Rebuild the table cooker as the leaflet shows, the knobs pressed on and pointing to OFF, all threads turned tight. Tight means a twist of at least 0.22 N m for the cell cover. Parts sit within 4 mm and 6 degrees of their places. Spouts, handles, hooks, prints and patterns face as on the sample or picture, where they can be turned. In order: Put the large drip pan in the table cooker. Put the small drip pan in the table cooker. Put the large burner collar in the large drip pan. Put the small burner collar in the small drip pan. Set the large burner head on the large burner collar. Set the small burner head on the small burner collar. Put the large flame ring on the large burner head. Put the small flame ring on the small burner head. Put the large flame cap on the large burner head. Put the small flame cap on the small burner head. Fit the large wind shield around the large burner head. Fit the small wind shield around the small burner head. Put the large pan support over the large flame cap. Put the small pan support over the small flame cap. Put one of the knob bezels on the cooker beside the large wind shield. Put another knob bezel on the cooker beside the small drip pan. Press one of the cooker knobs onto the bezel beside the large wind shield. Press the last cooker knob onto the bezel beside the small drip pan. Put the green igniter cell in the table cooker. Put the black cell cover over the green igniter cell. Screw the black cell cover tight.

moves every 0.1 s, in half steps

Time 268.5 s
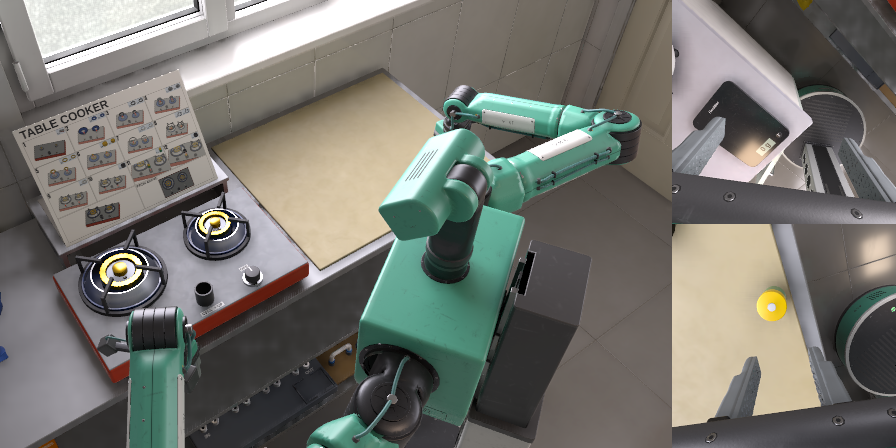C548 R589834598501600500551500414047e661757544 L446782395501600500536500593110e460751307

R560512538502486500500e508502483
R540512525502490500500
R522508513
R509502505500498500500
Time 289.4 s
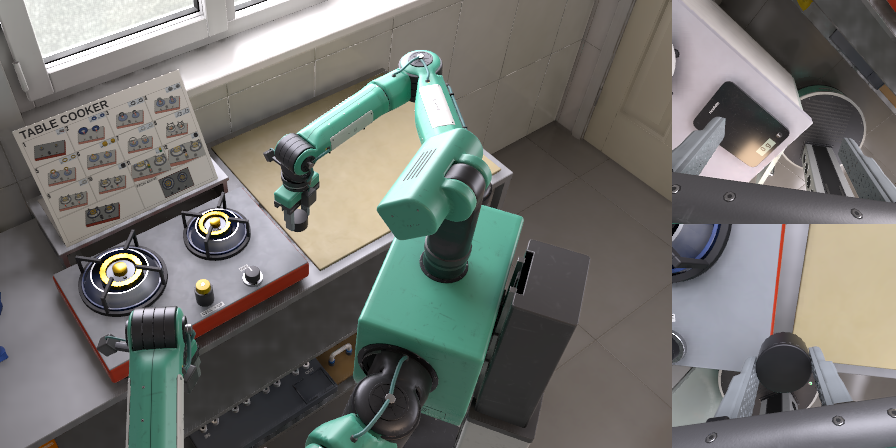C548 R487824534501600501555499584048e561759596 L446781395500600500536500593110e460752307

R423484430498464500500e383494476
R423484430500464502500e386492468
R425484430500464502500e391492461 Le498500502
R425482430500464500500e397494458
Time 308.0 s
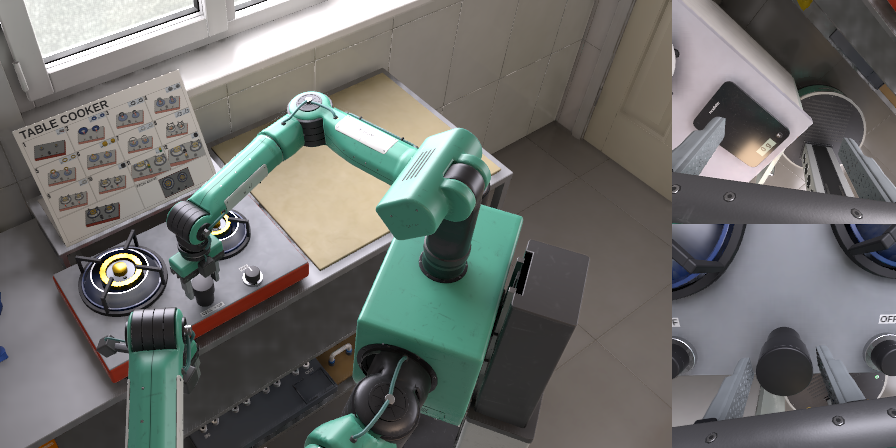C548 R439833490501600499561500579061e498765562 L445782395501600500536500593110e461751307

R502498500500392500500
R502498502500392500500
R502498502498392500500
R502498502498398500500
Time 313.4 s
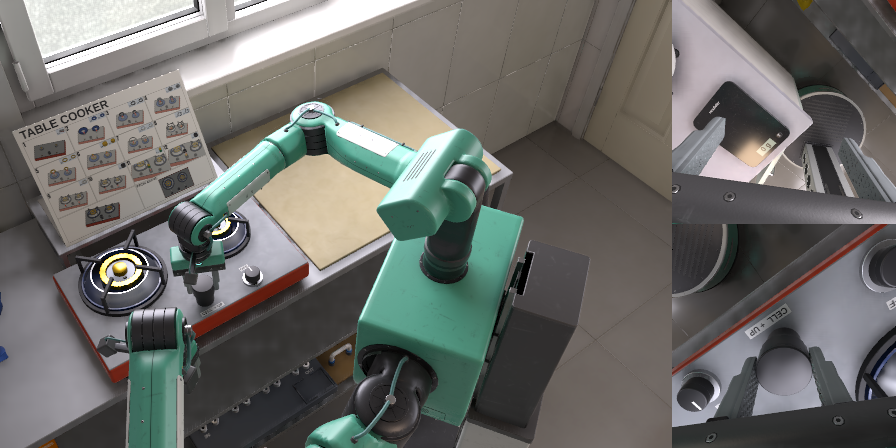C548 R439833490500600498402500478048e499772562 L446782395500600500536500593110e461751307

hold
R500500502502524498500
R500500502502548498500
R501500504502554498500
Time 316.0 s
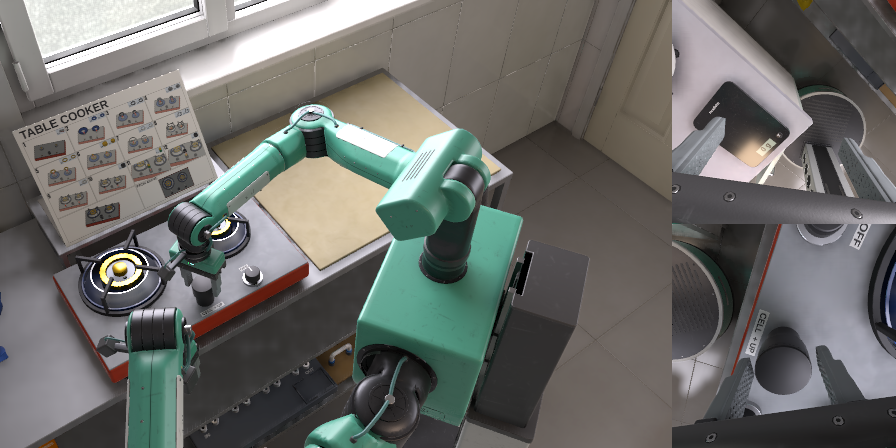C548 R439833490500600499407501537061e499774562 L445782395501600500536500593110e461751307

R502498500500472498500
R502500502500448498500
R502500502498422500500
R502500502498402500500
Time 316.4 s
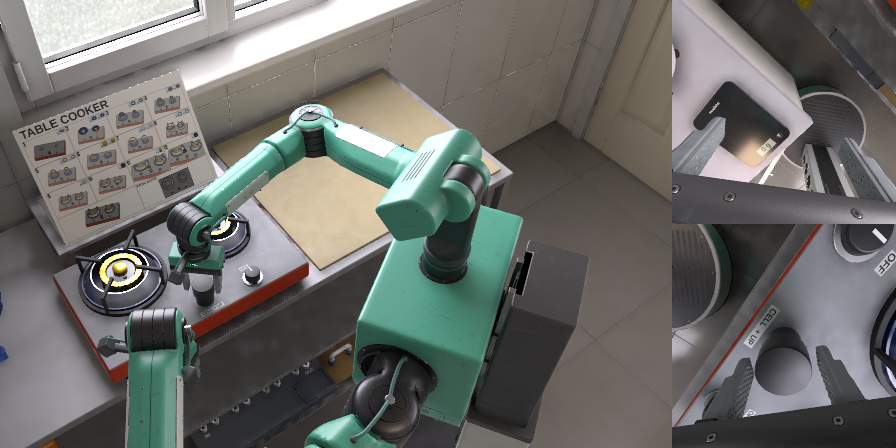C548 R439833490501600499400501501061e499773562 L445782395501600500536500593110e461751307

R502498502498394500500
R502498500498392500500
R502498502498394500500
R502498502500394500500e498486500
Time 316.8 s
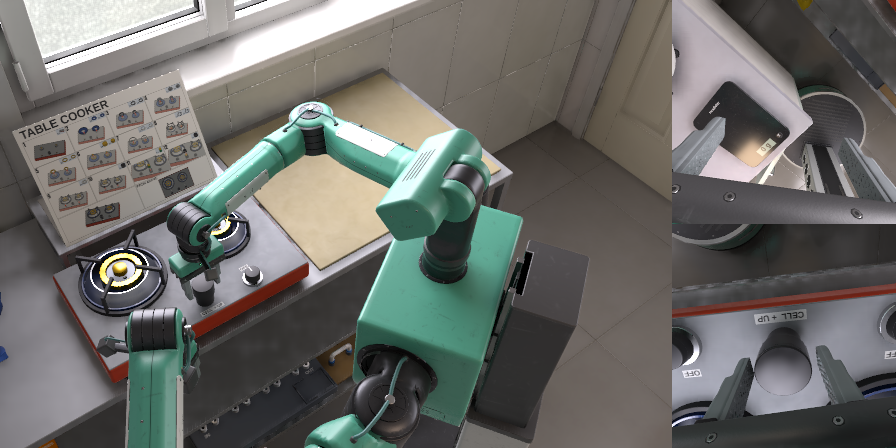C548 R439833490502600499431500428061e499772562 L445782395501600500536500593110e461751307

R502498502500392502500
R502498500498392500500
R502498502498394500500
R502498502498394500500
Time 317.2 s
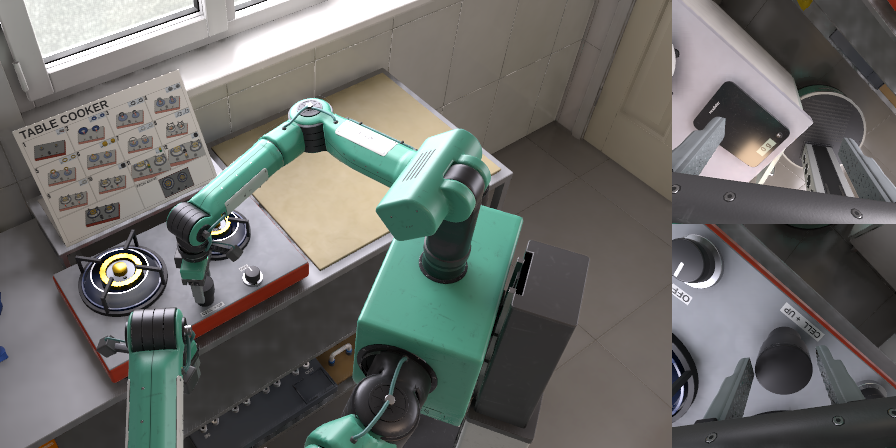C548 R438833490501600499505499400061e499769562 L445782395501600500536500593110e461751307

R502498502498392500500
R502498500498394500500
R502498500498392500500e495488497
R502498502498394500500
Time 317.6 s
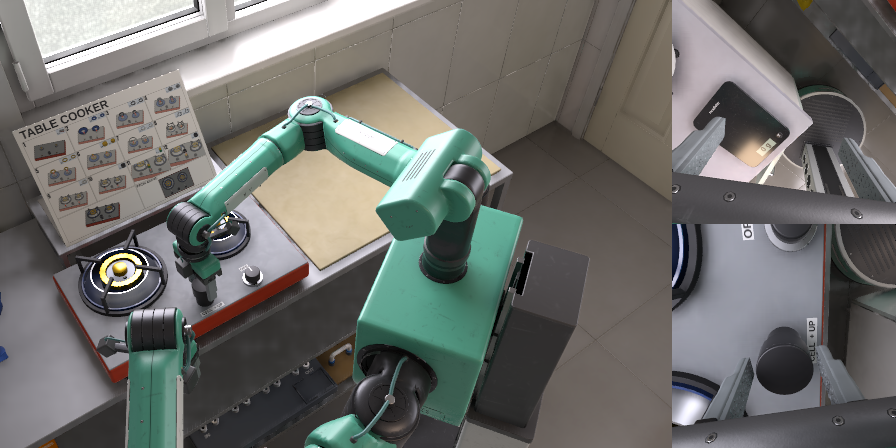C548 R438833490502600499577498436061e498768562 L445782395501600500536500593110e461751307

R502498502498394500500
R504498501498394500500
R502498500498394500500
R502498502498394500500
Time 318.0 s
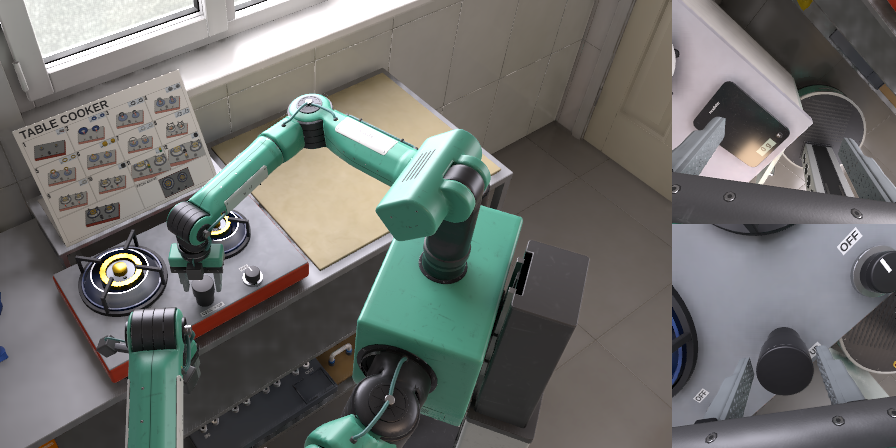C548 R438833490502600499599499512061e498767562 L445782395501600500536500593110e461751307

R502498502500392500500
R502498502500394500500
R502498500498394500500e498490498
R504498499498392500500
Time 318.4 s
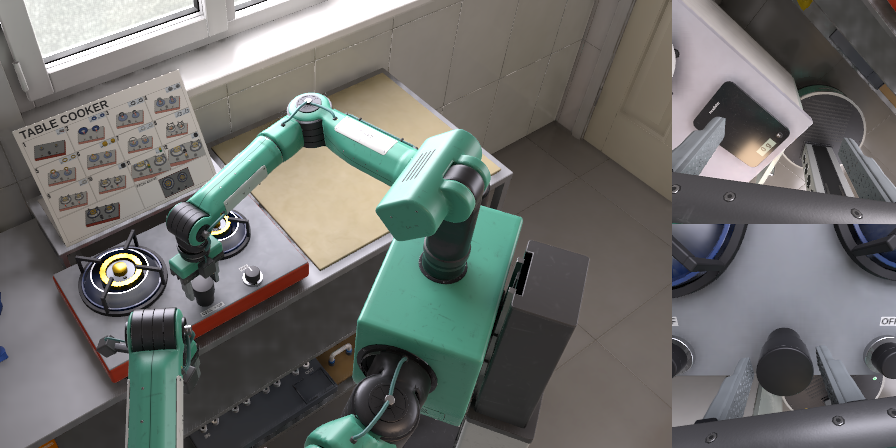C548 R438833490502600499560500580061e498765562 L445782395501600500536500593110e461751307

R504498501498392500500
R502498502498394500500
R500498502498394500500
R502498502500398500500
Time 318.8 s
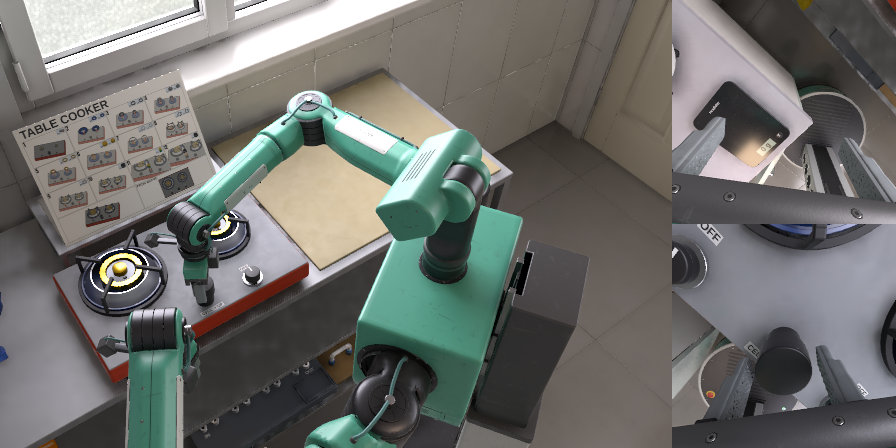C548 R438833490502600499482501598061e498764562 L445782395501600500536500593110e461751307

R502498500500414500500
R502498500498438500500
R502498502498468500500
hold
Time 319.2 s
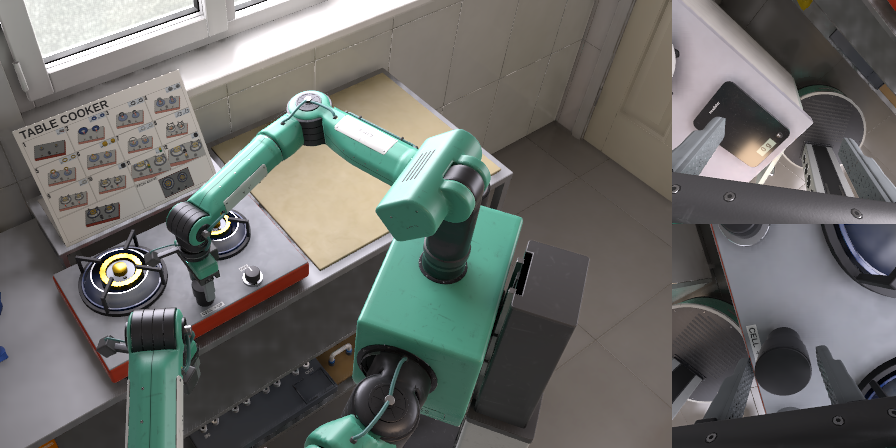C548 R438833490502600499439502579061e498764562 L445782395501600500536500593110e461751307

hold
R502498500500500502482
hold
hold
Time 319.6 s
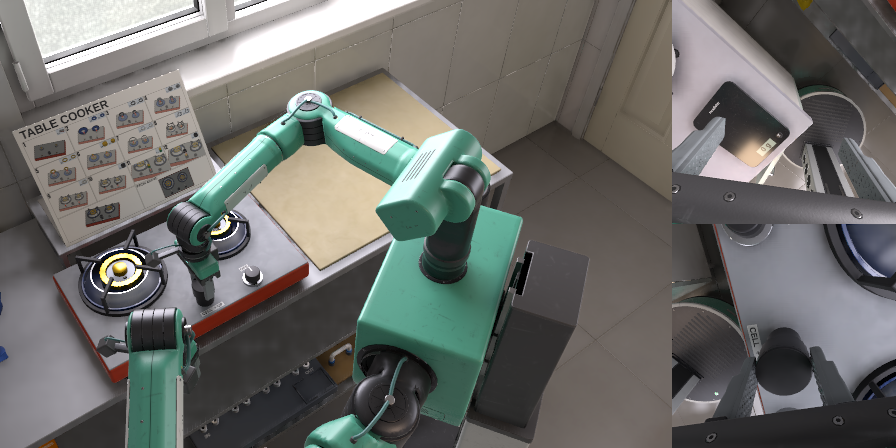C548 R438833490501600499438502579048e498764562 L445782395501600500536500593110e461751307

hold
hold
R503500504500502500493
R503500504500502500504
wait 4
R502500502502512500490
R503500504502522500500
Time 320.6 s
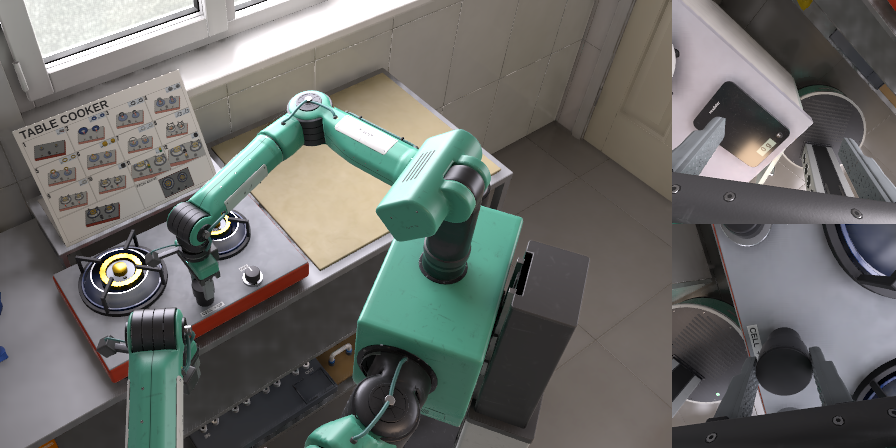C548 R438833490501600499441502581048e498764562 L445782395501600500536500593110e460751307

R503500504500526500500
R503500504502528500500
R503500504502520500500
hold
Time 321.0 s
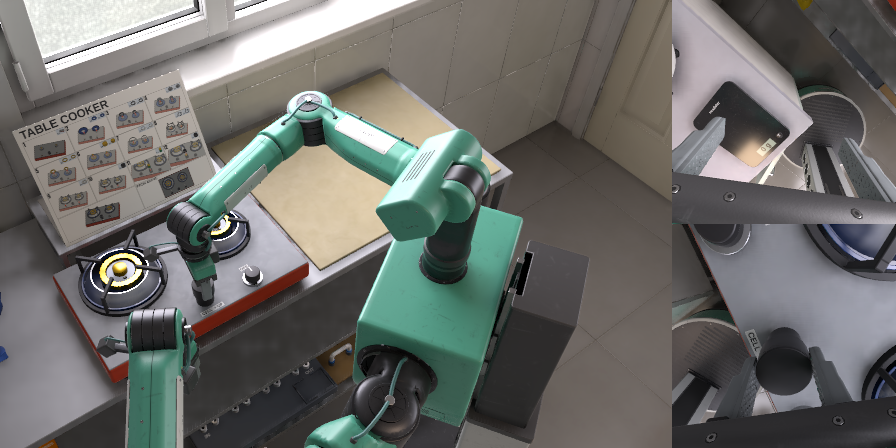C548 R438833490501600499453502588048e498765562 L445782395501600500536500593110e460751307

hold
R502500502500504500521
hold
R502498502
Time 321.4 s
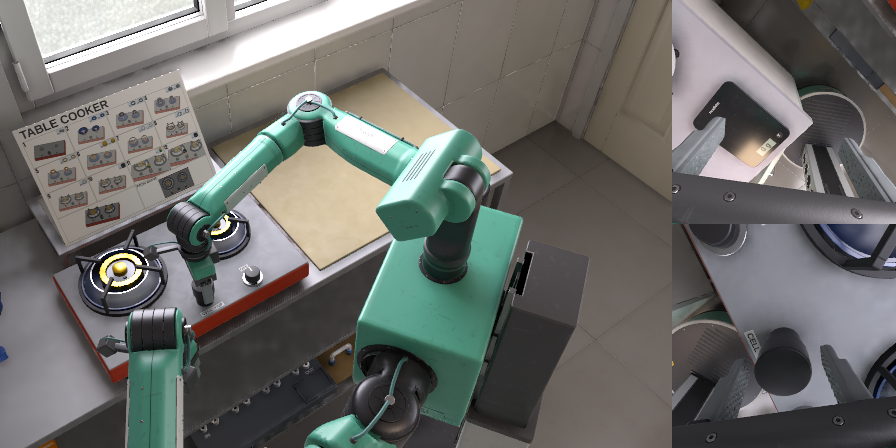C548 R438833490501600499455502589069e498765562 L445782395501600500536500593110e460751307

hold
hold
R504496499
R502492502e498490498
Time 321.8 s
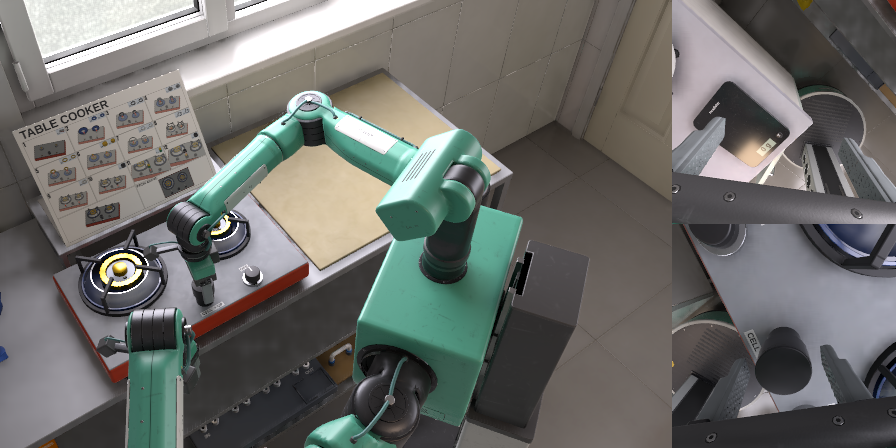C548 R439833490502600499455502589069e498765562 L445782395501600500536500593110e461751307

R502488502
R502484502
R504482501
R504478501
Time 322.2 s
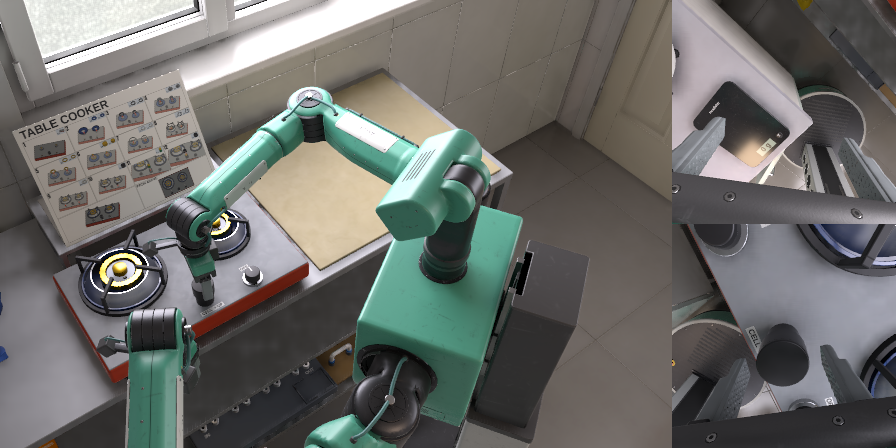C548 R439830490501600499455502589069e498762562 L445782395501600500536500593110e461751307

R505474503500502500500
R507472505500504500500
R507474507500510500500
R509476509500518500500
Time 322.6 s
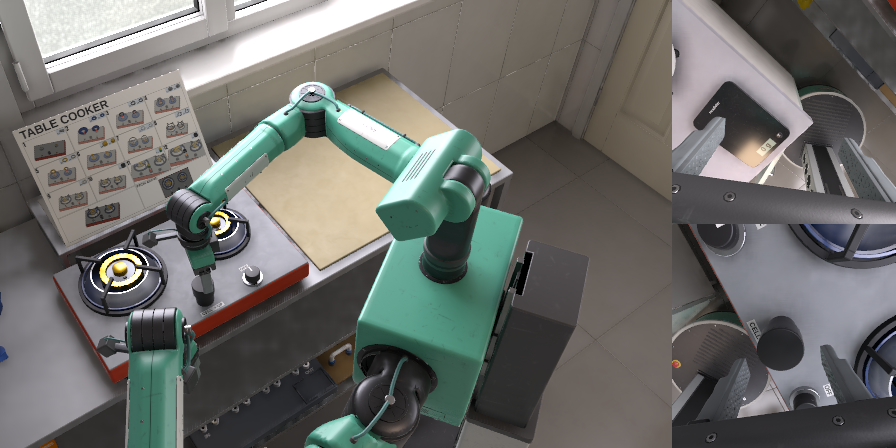C548 R439824491501600499461501592069e499759563 L445782395501600500536500593110e461751307

R512480510500528500500
R512482512500536500540
R512484516500544500540
R517486518500550500527
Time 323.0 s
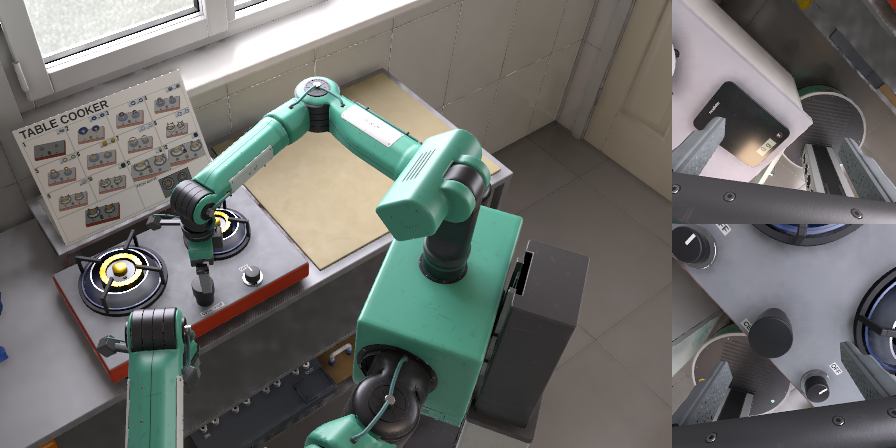C548 R442821494501600499490501599110e501758566 L445782395501600500536500593110e461751307

R520488523500558500500
R522490525500562500500
R526492529500564500500
R529494530500564500500
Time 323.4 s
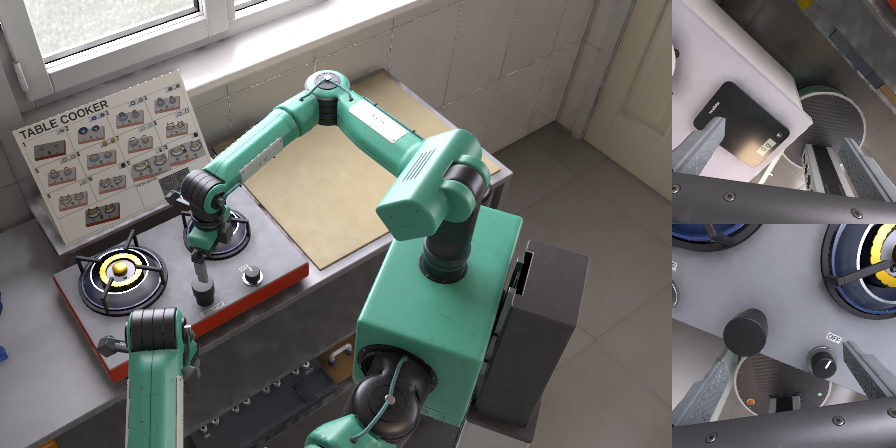C548 R446819500501600498536501593110e507757571 L445782395501600500536500593110e461751307

R529494534500564500500
R531494536500564500500e534492527
R531494536500564500500
R531496536500564500500
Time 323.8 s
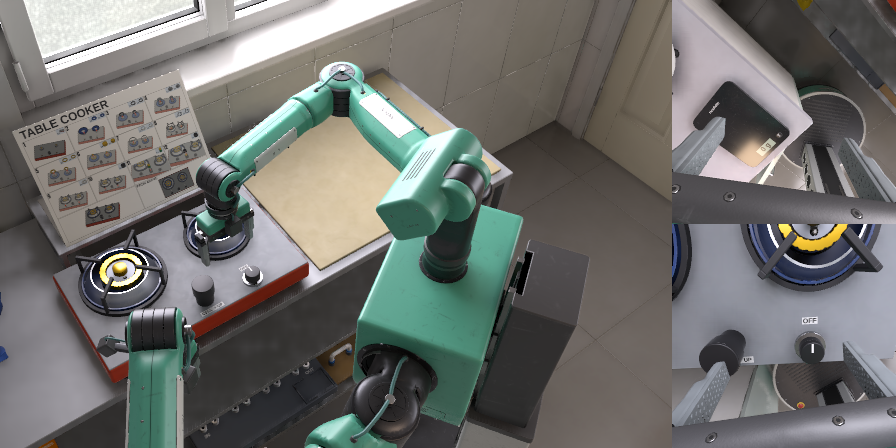C548 R452818508500600498576501565110e514756577 L446782395501600500536500593110e461751307

R532496538500564500500
R532496538500564500500
R532496538500564500500
R531496536500564500500
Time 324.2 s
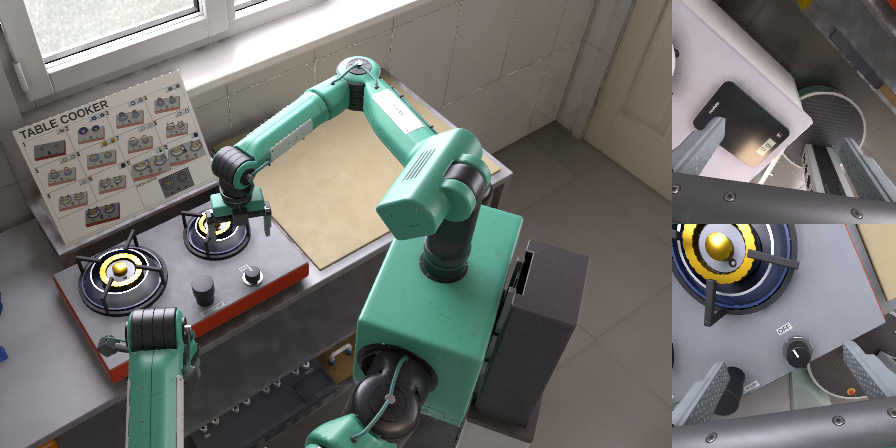C548 R459817516500600498598501521110e524756583 L446782395501600500536500593110e461751307

R533496536500562500500
R531496536500562500500e539494519
R531496536500564500500
R531496536500566500500
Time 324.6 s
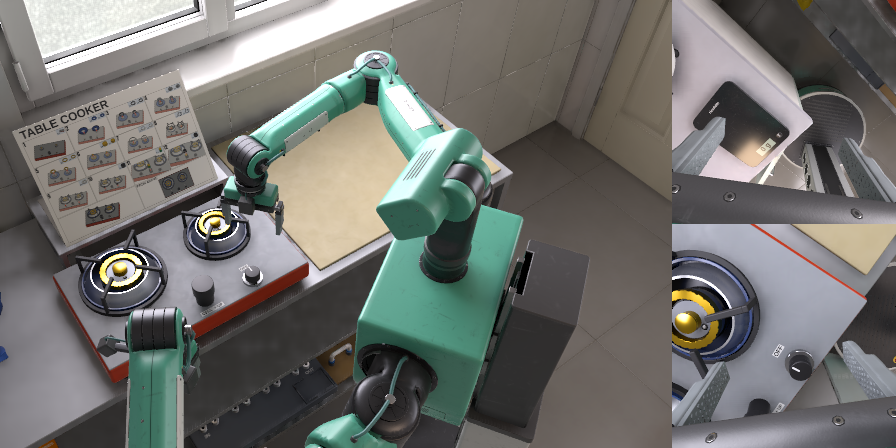C548 R466817524499600499596500472110e534755588 L446782395501600500536500593110e461751307

R533496536500564500500
R531496536500562500500
R531498536500562500500
R531498536500564500500
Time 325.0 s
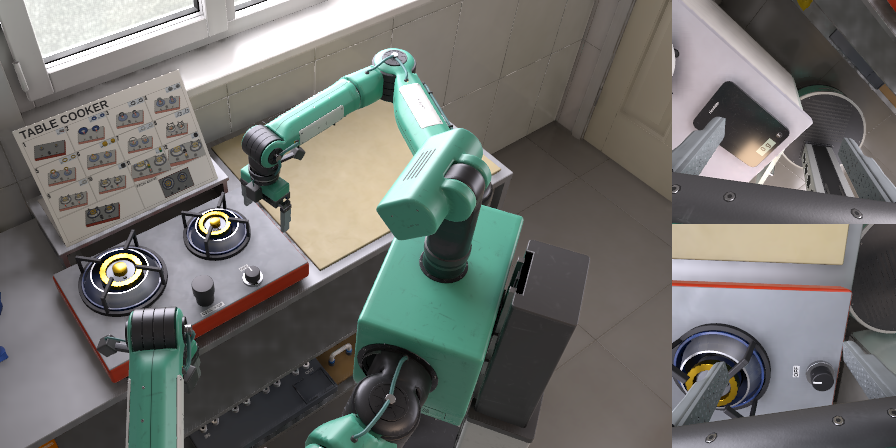C548 R472816532499600499572500430110e544756592 L446782395501600500536500593110e461751307

R531496536500564500500e544494512
R531496536500564498500
R531496536500564498500
R531496536502564500500
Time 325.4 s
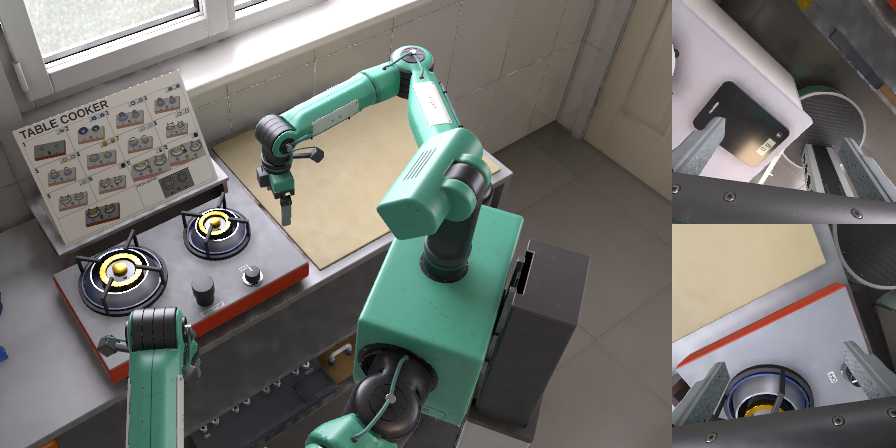C548 R479816540499600500530500405110e555755595 L446782395501600500536500593110e461751307

R531496536502562500500
R531496536500564500500
R531496534500564500500
R531496534500562500500
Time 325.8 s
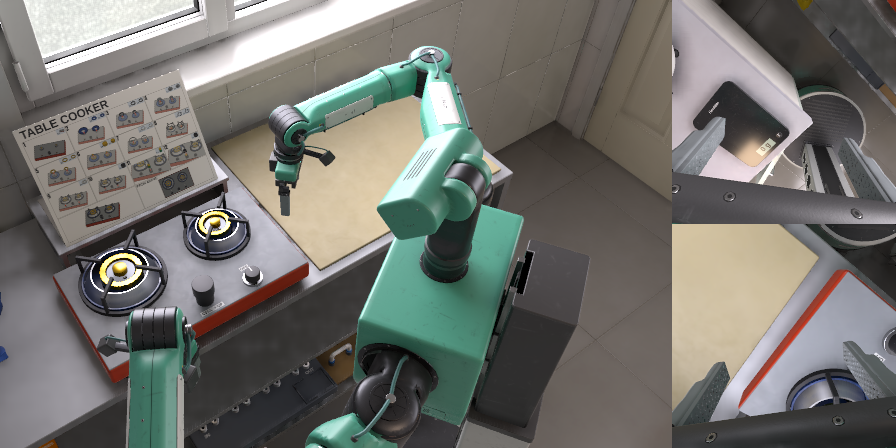C548 R485815548499600500481500402110e565756596 L446782395501600500536500593110e461751307

R531496536500564500500
R531496536500564500500e542496500
R531496536502564500500
R529496532502558500500
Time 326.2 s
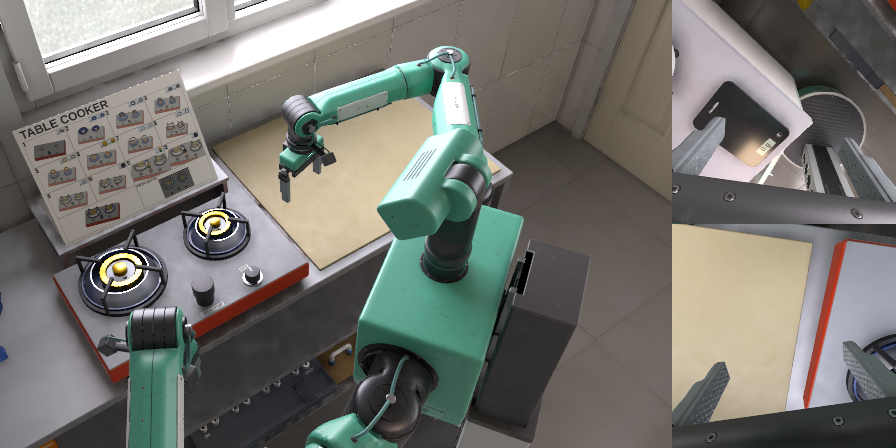C548 R492814557500600501437501422110e576756596 L446782395501600500536500593110e461751307

R519498519500536500500
R507498505500512500500
R502498500
hold
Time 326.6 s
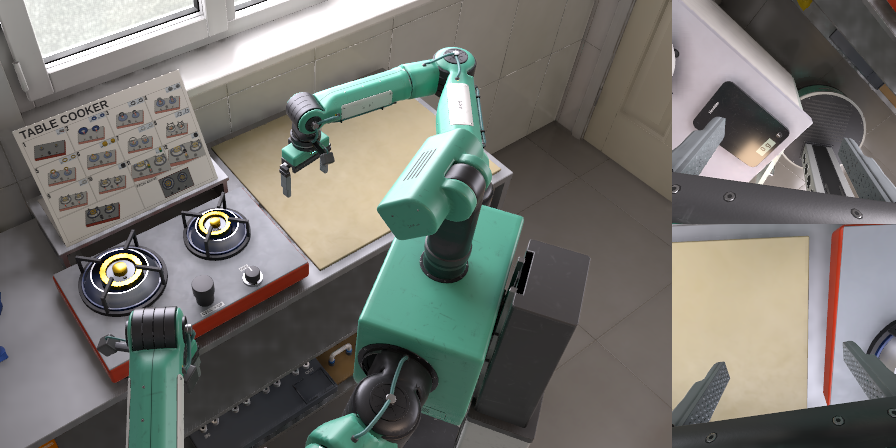C548 R493814558500600501429501429110e579757596 L446782395501600500536500593110e460751307

hold
hold
R502498498
R501498496
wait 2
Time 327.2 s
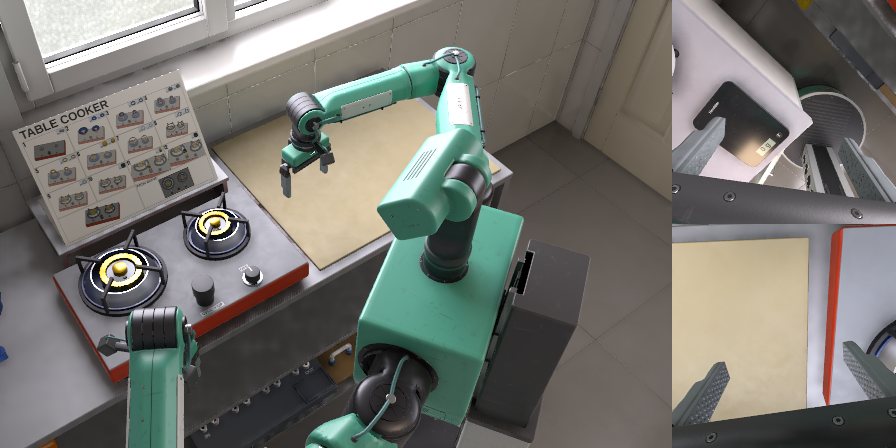C548 R493814558500600501429501429110e579757596 L446782395501600500536500593110e460751307

hold
R514498514500528500500
R527496531500554500500
R531496536500564500500
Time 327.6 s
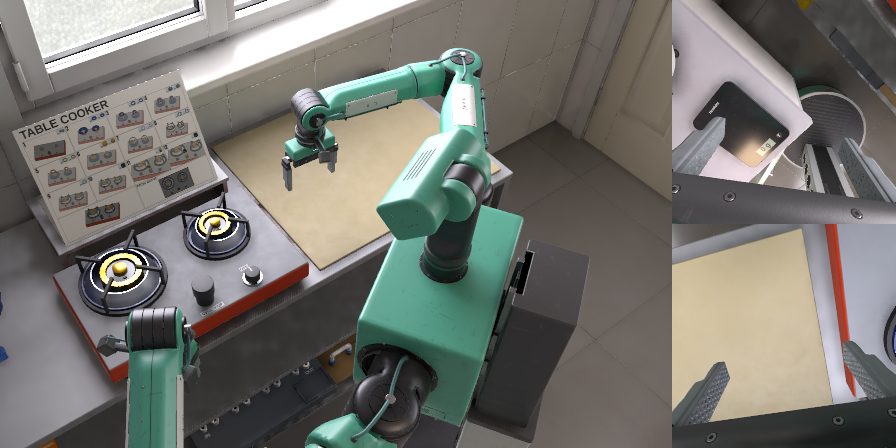C548 R497814562501600501413501450110e583757596 L446782395501600500536500593110e460751307

R531496534500564500500
R529496532500564500500
R527496531500564500500
R524496527500564500500
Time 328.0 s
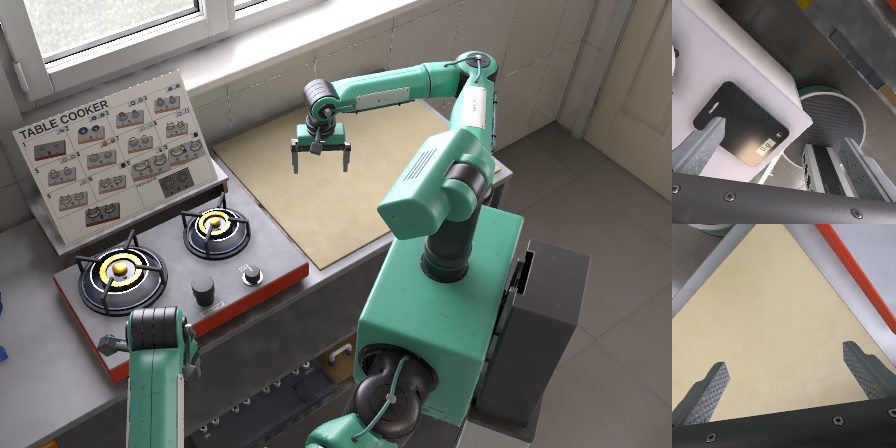C548 R502813570501600501400501498110e592758595 L446782395501600500536500593110e460751307

R522498523502564500500
R519498519502564500500
R517498518500562500500
R514496514500562500500
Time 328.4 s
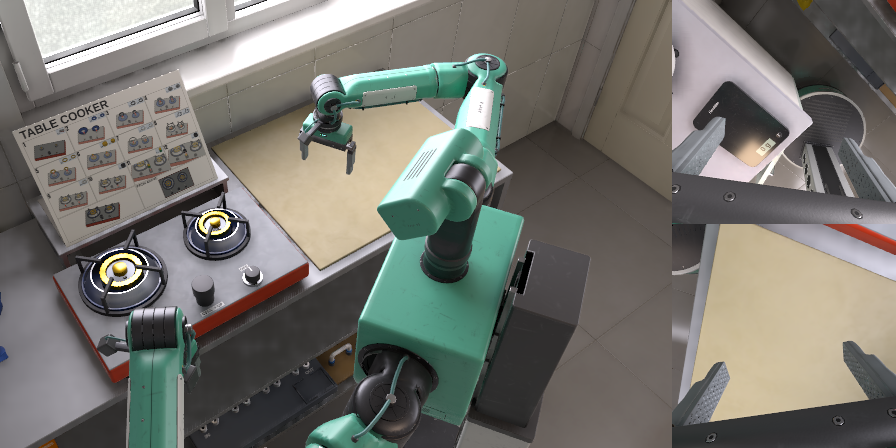C548 R506813574501600501411501545110e597759594 L446782395501600500536500593110e460751307

R514496512500562500500
R512498510500558500500
R509498509500552500500
R507498505500544500500
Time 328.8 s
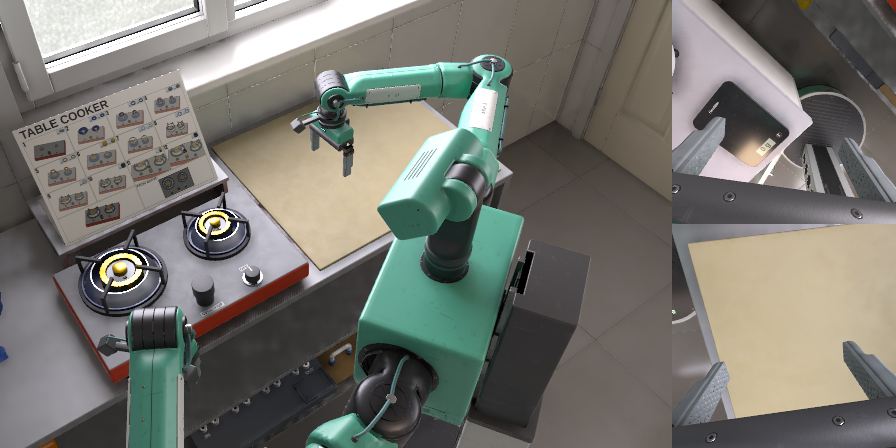C548 R508813577502600500437501578110e600759593 L446782395500600500536500593110e460751307

R505498503500536500500
R505498503500528500500
R505496503500520500500
hold
